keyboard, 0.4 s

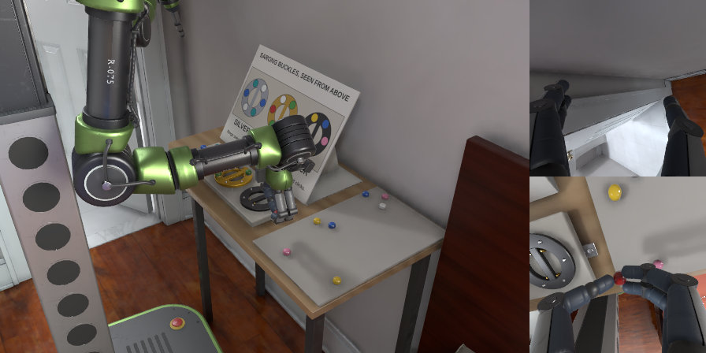R 22 692 916, 1 100 -1, 41 -1 -91, 9, tips 0 -13 129, 12 13 130, -12 13 130. L -302 490 1813, 9 66 75, 16 73 -66, 126, tips 0 75 145, 12 -74 147, -12 -74 147. Base. Camera 749, 0 54 84, 100 1 0

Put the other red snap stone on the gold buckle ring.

R> a40 w86 q12 x4
